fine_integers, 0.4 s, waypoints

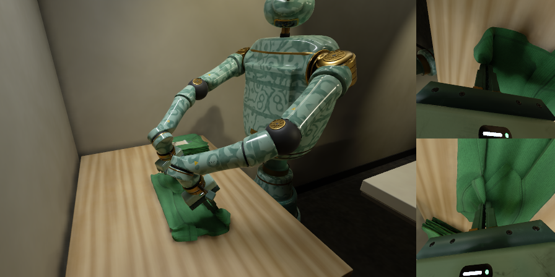R 488 -60 39, -29 -14 -94, 85 40 -33, 4. L 438 181 37, -49 3 -87, 87 -3 -49, 4. Base. Camera 717 712 560, -40 -82 -40, -90 44 0
48797,-5957,3920,-15692,-24819,4203,395,43789,18135,3677,-19611,-18898,4863,359,0,0,0

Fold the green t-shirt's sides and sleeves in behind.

49098,-5874,3673,-15474,-24938,4360,566,44306,18190,3659,-19520,-18819,4920,0,8,0,1
